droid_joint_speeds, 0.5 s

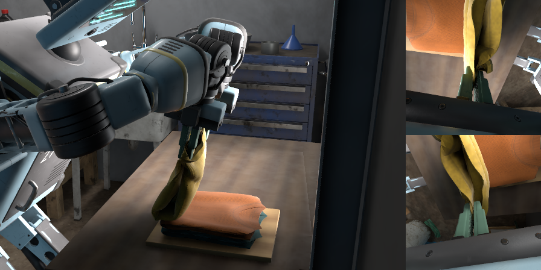R joints 137 29 -86 96 116 -104 -19, 463 -116 207, -20 -1 -98, 98 1 -20, 4. L joints 139 13 -88 86 118 -100 -14, 462 16 206, -21 0 -98, -98 -2 21, 5. Torso joints 337. Base. Camera 738 -1032 575, -24 92 -32, 97 26 1

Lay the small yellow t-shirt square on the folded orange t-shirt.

[0.02, -0.12, -0.21, -0.33, 0.06, 0.01, -0.29, 0.97, -0.11, -0.07, -0.04, -0.29, 0.01, -0.07, -0.16, 0.96, 0.001, 0.000, 0.000, 0.000]
